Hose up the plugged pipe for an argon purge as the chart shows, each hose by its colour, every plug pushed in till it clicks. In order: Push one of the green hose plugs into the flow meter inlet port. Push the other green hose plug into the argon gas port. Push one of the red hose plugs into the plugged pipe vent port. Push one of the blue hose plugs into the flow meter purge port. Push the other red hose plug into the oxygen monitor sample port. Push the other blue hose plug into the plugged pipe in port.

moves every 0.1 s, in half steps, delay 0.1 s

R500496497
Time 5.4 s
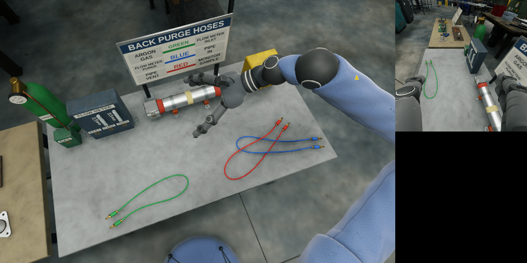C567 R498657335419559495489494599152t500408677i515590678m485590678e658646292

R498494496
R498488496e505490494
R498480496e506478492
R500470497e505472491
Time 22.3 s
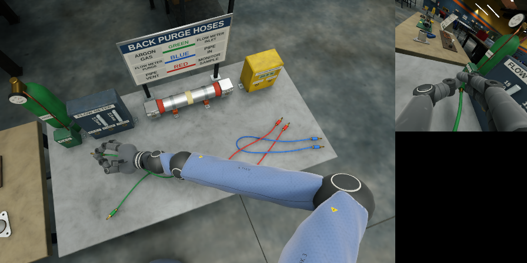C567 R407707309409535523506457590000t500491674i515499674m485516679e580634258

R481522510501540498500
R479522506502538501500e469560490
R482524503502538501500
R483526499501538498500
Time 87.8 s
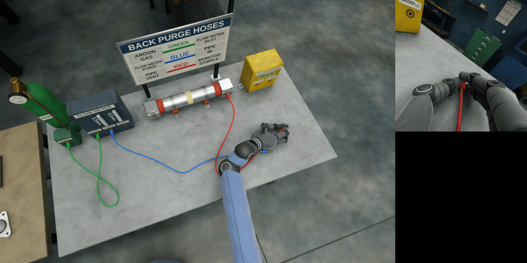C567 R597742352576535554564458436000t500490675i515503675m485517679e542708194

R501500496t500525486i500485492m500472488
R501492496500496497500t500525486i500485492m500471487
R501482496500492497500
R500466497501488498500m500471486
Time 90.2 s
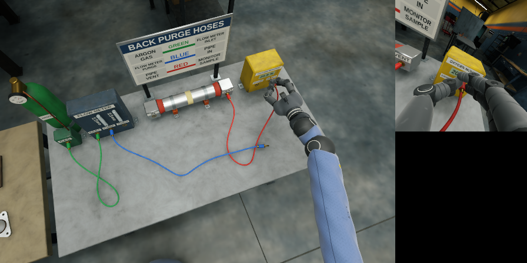C567 R583709388479532592583457534000t500492674i515501674m485517679e592669198

R539572509
R529562508t500523487m500469485
R520550511
R507536513
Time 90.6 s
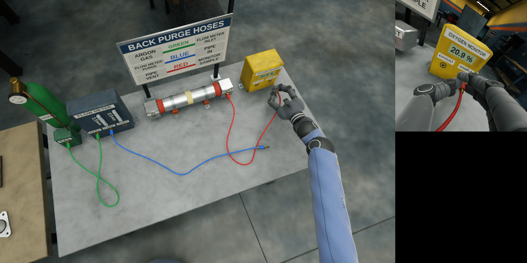C567 R591725391477532592583457536000t500492674i515501674m485517679e589670205

R500522513t500520489i500488494m500472486
R498508506t500516492i500492496m500475488
Rt500510495i500496498m500479491
R500494497t500507498i500499500m500482493
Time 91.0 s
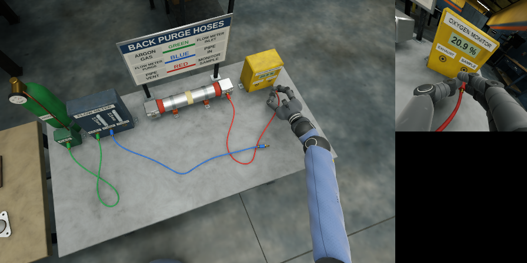C567 R592730394477532592583457536000t500491674i515501674m485517679e586671210

Rt500508497
Ri500498499m500483493
R497494500497498500500
R496494505496498499500
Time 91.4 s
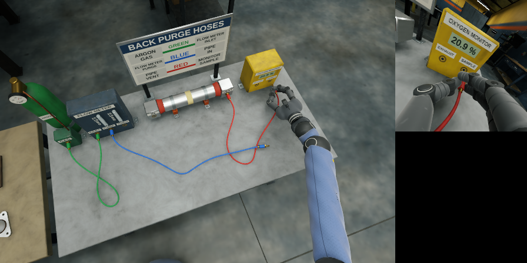C567 R592730394477533592583457536000t500490676i515501675m485516679e586671210

R495492509496498499500t500511495i500497498
R494492511496498499500t500510496i500498499
R495490509496500499500
R495492506496500499500
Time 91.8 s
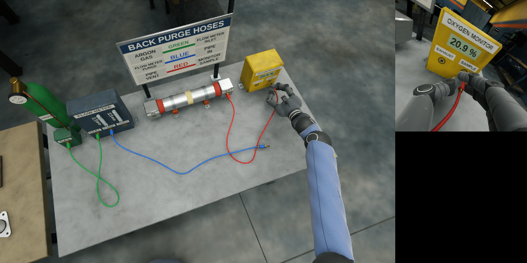C567 R591729397476536590582458538000t500490676i515501674m485516679e586669213

R495492506497498497500
R495492506
R495494506
R495496506
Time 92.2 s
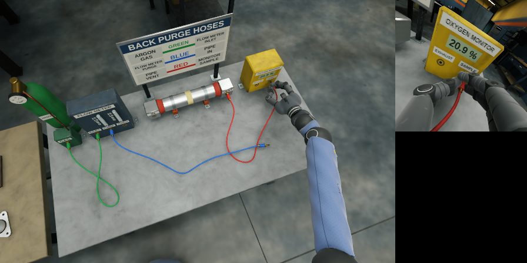C567 R590729399476538589581458540000t500490676i515501675m485516679e586667216

R498496506
R499494504
R497494503t500511495i500497499
Rt500514493i500495497m500481491
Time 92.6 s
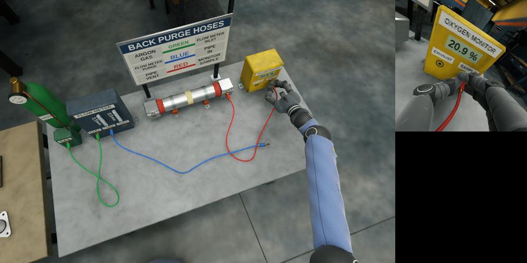C567 R589729400476538589581458540000t500490676i515501675m485516679e586667218

Rt500517492i500492496m500478490
Rt500520490i500490495m500476489
Rt500523488i500488494m500473487
Rt500525485i500487492m500471485
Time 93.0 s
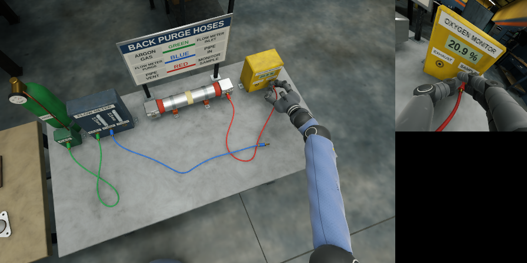C567 R589729400476538589581458540000t500490675i515500674m485516678e586667218

R499494502
R499494504t500525486i500486492m500470485
R498494506i500487493
R495494509
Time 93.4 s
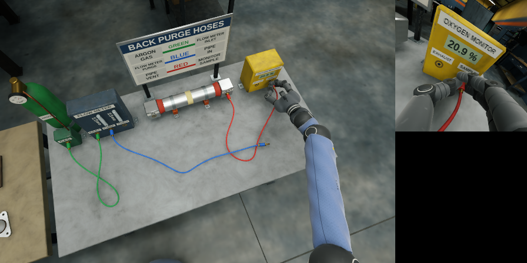C567 R589729401476538589581458540000t500491675i515499673m485516678e585667219

R494494511
R494496513
R496496512
R494494513
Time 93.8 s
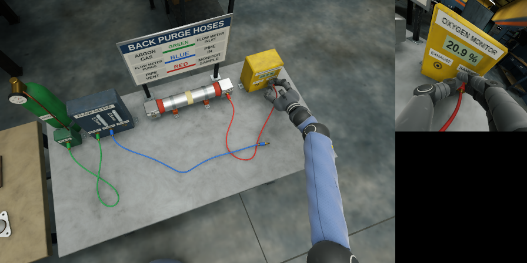C567 R589729403476538589581458540000t500491674i515499674m485516678e584667220

R493494518
R492496519t500527485m500473488
R491496521
R493494518
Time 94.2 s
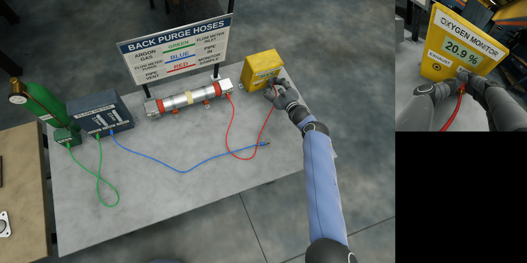C567 R588729404476538589582458540000t500492674i515500674m485516678e583667222

R493494518
R492494519
hold
hold
R493496518
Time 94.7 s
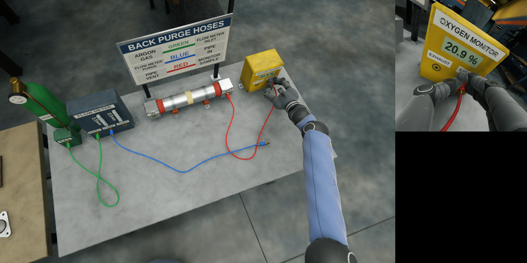C567 R588729404477539589582458540000t500492674i515500674m485516678e583667223

Rt500520489i500490495m500479492
R494496513t500507497i500496498m500493498e491494524
R495496509t500499500i500501500m500501500e495494519
R497496503t500498500i500502500m500502500e494498513
R497496497t500498500i500504501m500503500e495500509
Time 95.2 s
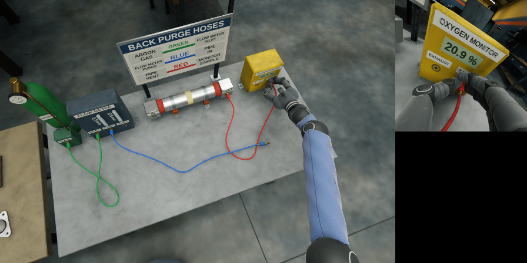C567 R588728405476538589581458540000t500489675i515500673m485517678e584666223

R499496492502500501500t500497500i500506501m500504500e497500503
R503492484t500490501i500520504m500509500
R505486475500504500500t500490502i500520504m500507500
R507478469498506499500t500491501m500502499
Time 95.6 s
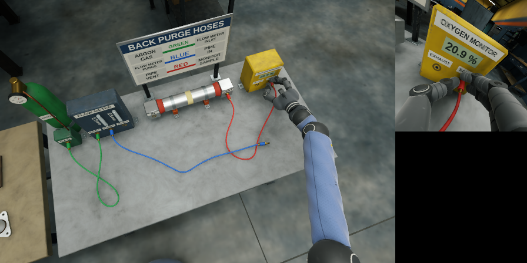C567 R589728403477538590582458539012t500483675i515511675m485524678e585666221

R507470459496510499500m500498500
R508464452496516499500i500503501m500497500
R498470449493522499500t500499501
R488478452492528501500
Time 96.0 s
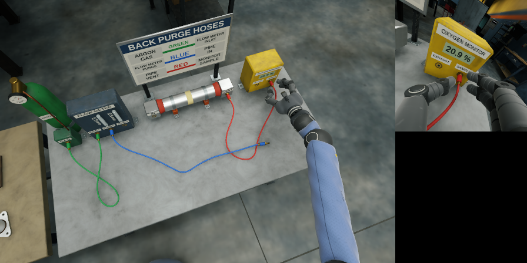C567 R591722394486541590585458532023t500476676i515522678m485523678e589667209

R482486455490532500500
R478488457490534500500e484530466
R477490455489536501500e480528474
R478492454489536501500e475532480
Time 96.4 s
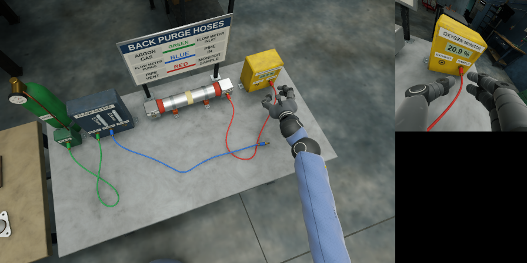C567 R588720384508549587591461514024t500476677i515522678m485523678e588673197

R477492455490536502500e473532489
R477494455489536504500
R476494457489536504500
R474498456490536502500
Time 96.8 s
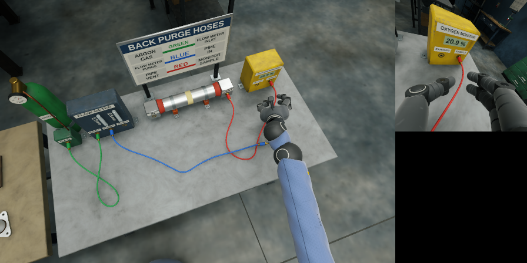C567 R584719373529556578593464492024t500476677i515522678m485523678e583680193

R476498457492536504500e478518511
R478498457491536505500e483510517
R478498457491536505500e488504524
R476498457491536505500e492500529
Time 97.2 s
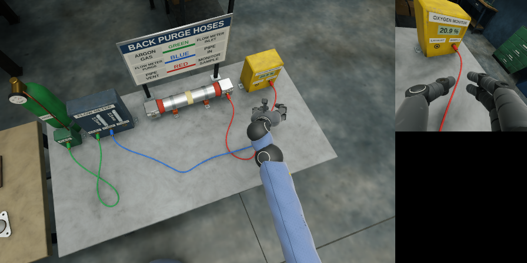C567 R580719363545562564589466470024t500476677i515522678m485523678e579684193

R478498457491536505500
R478496457491536505500
R478496457492538507500
R480494458492538507500
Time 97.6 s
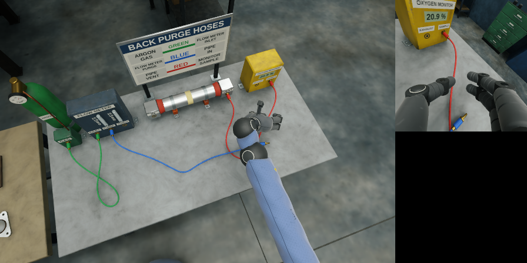C567 R575720353557568546580468449024t500476677i515522678m485523678e579683198

R482498459494536508500
R483502461495536506500
R488510464495536506500
R496520471495536509500
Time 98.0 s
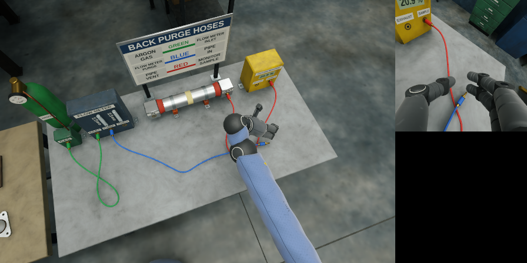C567 R572721344563573527565470430024t500476677i515522678m485523678e579681204

R497530475495536509500
R502534478497532507500
R505532484498528506500
R506530487499522504500
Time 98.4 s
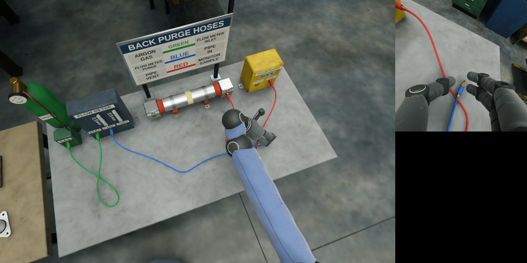C567 R572728338563577510548472417024t500476677i515522678m485523678e574683209

R505524491497516503500
R503518493499512502500
hold
R500498497
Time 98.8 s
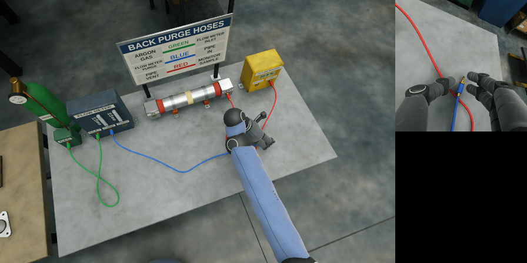C567 R573734337562579502538472412024t500476677i515522678m485523678e571685212

hold
hold
R501498498
R505500497
R507502495500502500500
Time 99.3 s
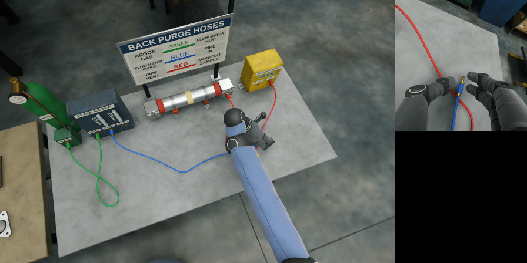C567 R573734337562579502538472412024t500476677i515522678m485523678e571685212

R508502493
R509502495
R508502496
R507502495
